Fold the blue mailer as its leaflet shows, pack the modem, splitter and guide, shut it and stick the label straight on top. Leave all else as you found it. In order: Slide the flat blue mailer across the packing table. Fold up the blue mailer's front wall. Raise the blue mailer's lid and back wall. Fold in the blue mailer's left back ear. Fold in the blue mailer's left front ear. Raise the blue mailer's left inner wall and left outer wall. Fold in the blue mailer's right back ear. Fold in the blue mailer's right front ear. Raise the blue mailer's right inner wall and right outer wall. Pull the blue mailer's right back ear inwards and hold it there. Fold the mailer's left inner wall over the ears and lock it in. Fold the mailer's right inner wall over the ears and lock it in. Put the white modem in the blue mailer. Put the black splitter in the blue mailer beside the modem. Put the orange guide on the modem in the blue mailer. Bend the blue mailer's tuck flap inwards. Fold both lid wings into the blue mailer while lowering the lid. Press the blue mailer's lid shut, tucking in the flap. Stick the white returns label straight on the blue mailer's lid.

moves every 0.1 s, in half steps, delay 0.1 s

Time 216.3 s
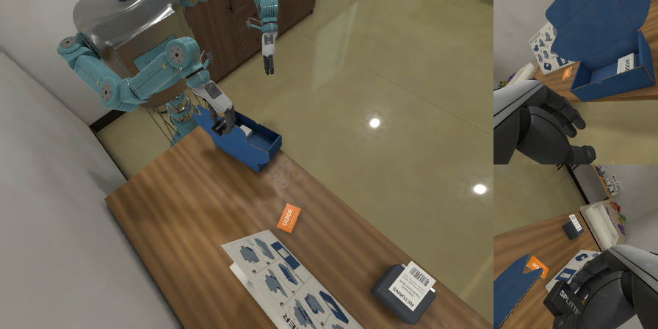C562 R459656361485597481578500437031t515521625i521567625m504567625e381639384 L494700463501599486498514599024t515473624i521433626m504434625e474660562

hold
hold
hold
B498504500
B493514501
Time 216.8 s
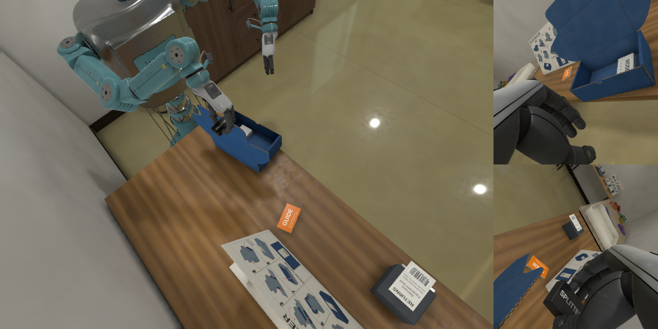C562 R458656361485597481578500437031t515521625i521567625m504567625e380640384 L494700463501599486498514599024t515473624i521433626m504434625e474660562

B486528502
B480540502
B477546502
B478546503
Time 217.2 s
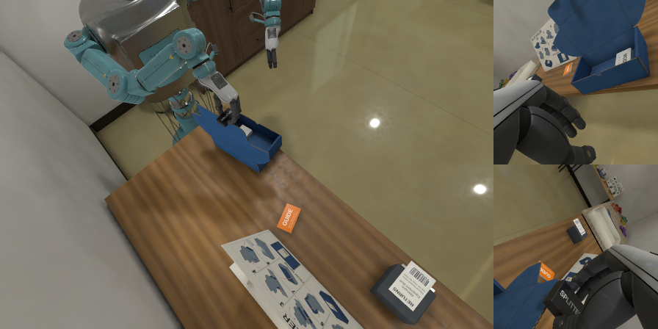C562 R463656372485597481578500437031t515521625i521567625m504567625e385640395 L498700474501599486498514599024t515473624i521433626m504434625e478660573

B481539503
B486528501
Rt500513497 B493514500
hold
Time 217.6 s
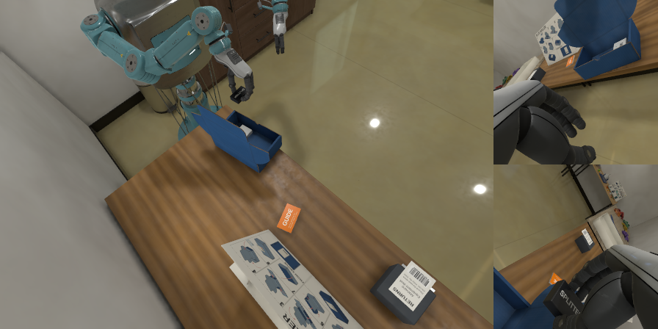C562 R472656392485597480578499438031t515521625i521567625m504567625e394639413 L506700494501599486497514599024t515473624i521433626m504434625e485660592

hold
hold
hold
hold
